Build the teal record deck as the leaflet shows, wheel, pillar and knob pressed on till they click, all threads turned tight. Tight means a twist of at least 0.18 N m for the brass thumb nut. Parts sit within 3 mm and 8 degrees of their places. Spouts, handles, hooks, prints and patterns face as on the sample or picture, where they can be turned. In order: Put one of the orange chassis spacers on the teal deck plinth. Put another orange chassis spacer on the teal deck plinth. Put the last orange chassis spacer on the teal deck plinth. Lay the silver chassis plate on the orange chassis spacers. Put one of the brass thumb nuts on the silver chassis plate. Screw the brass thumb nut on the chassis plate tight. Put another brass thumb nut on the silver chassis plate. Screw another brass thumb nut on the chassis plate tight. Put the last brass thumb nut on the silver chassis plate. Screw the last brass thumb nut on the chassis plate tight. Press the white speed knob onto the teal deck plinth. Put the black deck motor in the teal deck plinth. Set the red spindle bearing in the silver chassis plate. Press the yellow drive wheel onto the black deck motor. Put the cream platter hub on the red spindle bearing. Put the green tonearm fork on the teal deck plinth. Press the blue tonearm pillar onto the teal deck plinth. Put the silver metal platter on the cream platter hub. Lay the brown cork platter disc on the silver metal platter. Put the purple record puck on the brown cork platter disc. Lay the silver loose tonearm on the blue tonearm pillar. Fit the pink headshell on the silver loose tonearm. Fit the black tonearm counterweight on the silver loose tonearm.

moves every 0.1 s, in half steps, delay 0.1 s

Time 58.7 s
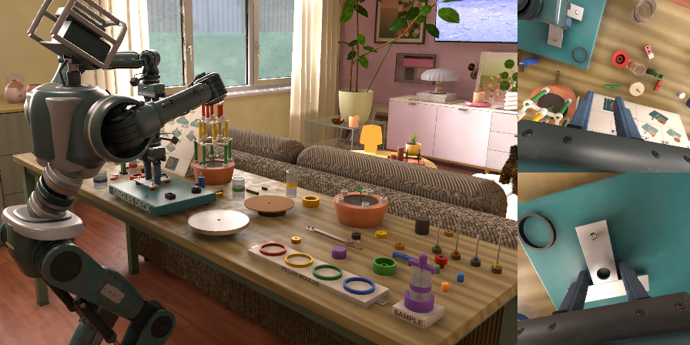C515 R409627687501600501566500425048e464542645 L401579734499600500428499570032e328529745

R505482496
R515458494502500499500
R541448485505498495500
R573450470508498490500
R597456461513498486500
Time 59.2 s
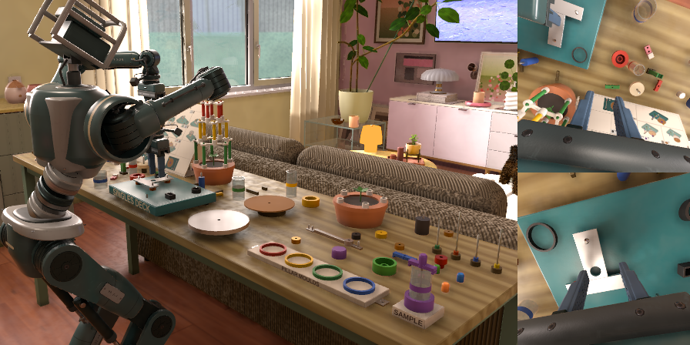C515 R418617683504600504567500425048e469535635 L401579734499600500428499570032e327529745

R610460456514496484500
R612462455514496484500
R612462455516496481500e535480378
R614462455516496481500e528490372
R614462455516496483500e520504366
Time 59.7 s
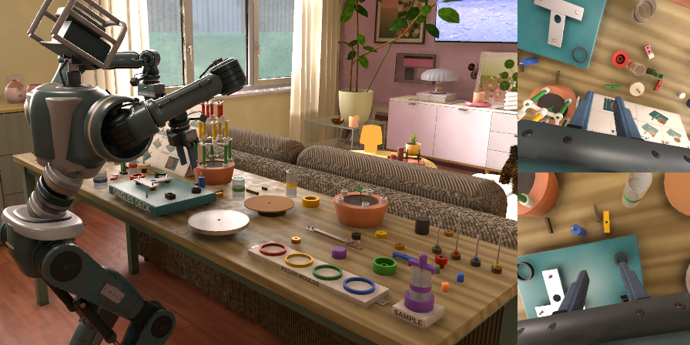C515 R449606671520596520569500428048e481530602 L401579734499600500428499570032e327529745

R608466456514498484500
R601466458513498486500
R584472467509498489500
R564480474506500492500
R538488486503500495500
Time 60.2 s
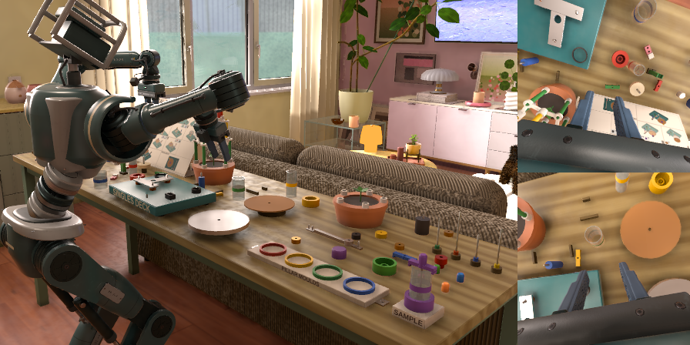C515 R474598660530591531571501430048e482537573 L401579734499600500428499570032e327529745

R513494494
R502498499
hold
hold
R500508500 L500506500
R500518500e499510502 L500518500e500516500
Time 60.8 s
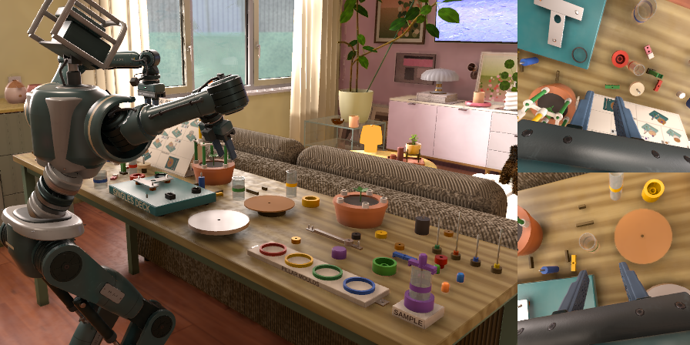C515 R476597659530590531571500430048e482537571 L401579734499600501428499570032e328529745

R500524500e498520501 L500524500e500526500
R500518500e498520501 L500518500e500522500
R500506500 L500506500
hold
hold
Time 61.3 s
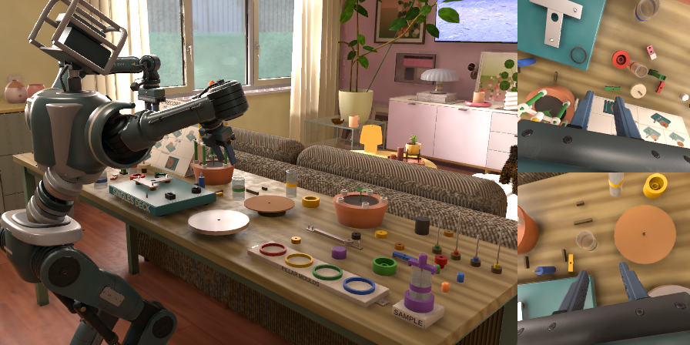C515 R476601659530590531571500430048e481541571 L401583734499600500428499570032e328533745

hold
hold
B500499500
B500498500
B500496500
B500493500
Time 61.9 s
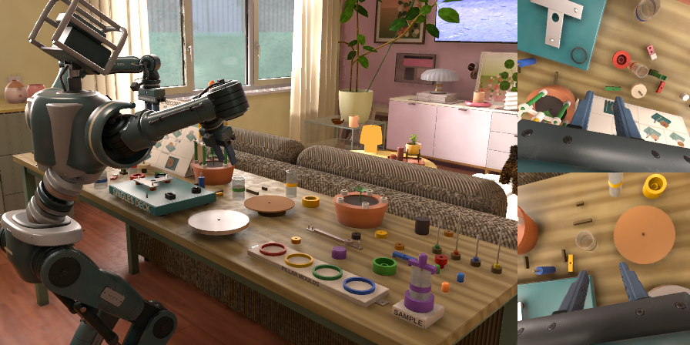C515 R477601659530590531571500430048e482541570 L401583733499600500428499570032e328533744

B500491500
B501490500
B501488500
B500486500
B500484500
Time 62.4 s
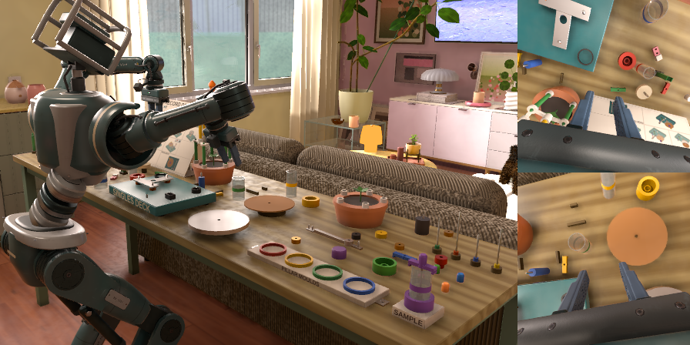C515 R481601654530590531571500430048e486541566 L406583729499600500428499570032e333533740

B501482500
B501480500
B501479500
B501477500
B501475500
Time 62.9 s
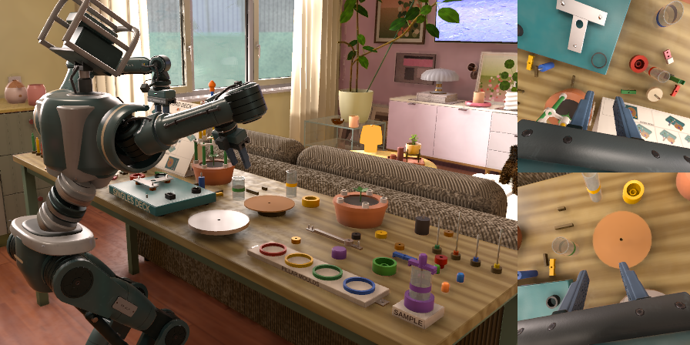C515 R489601646530590531571500430048e494541558 L414583721499600500428499570032e341533732

B501474500
B501473500
B501471500
B501469500
B501468500
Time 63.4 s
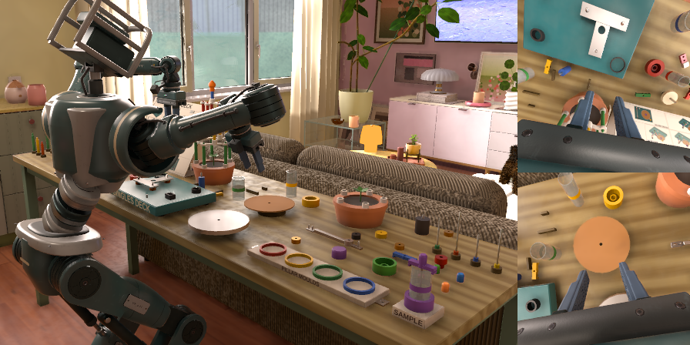C515 R500601635530590531571500430048e506541547 L425583710499600500428499570032e352533721

B501468500
B501467499
B501465499
B501464500
B501463500
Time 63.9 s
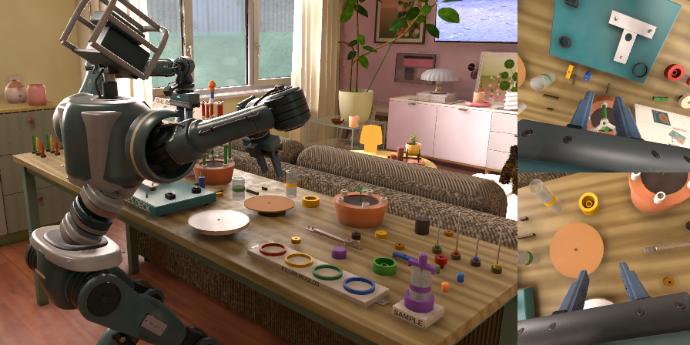C515 R514601622530590531571500430048e519541534 L439583696499600500428499570032e366533707

B501463500
B501462500
B502462500
B502461500
B501461500
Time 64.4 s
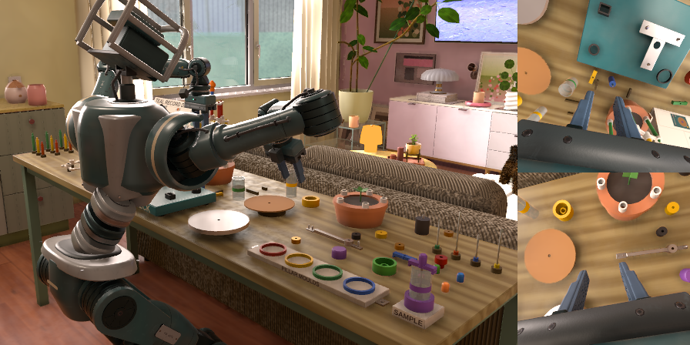C515 R529601607530590531571500430048e534541519 L454583682499600500428499570032e381533693

B501460500
B501460500
B502460500
B502461500
B501461500
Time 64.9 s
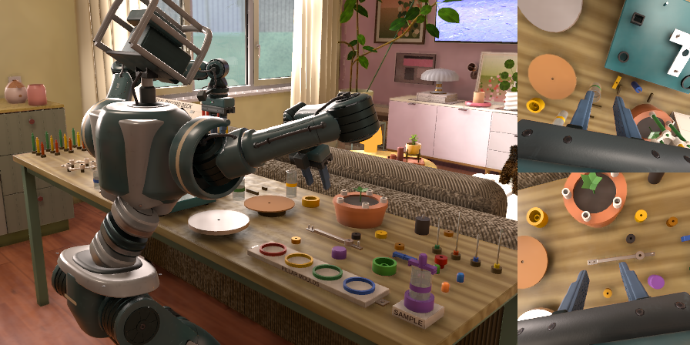C515 R545601591530590531571500430048e550541503 L470583666499600500428499570032e397533677

B501461500
B501461500
B501461500
B501462500
B502463500
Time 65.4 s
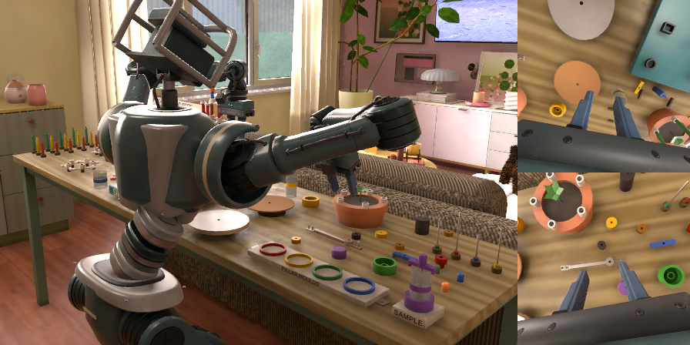C515 R560601576530590531571500430048e565541488 L485583650499600501428499570032e412533661

B502464499
B501464499
B501465500
B501466500
B501467500
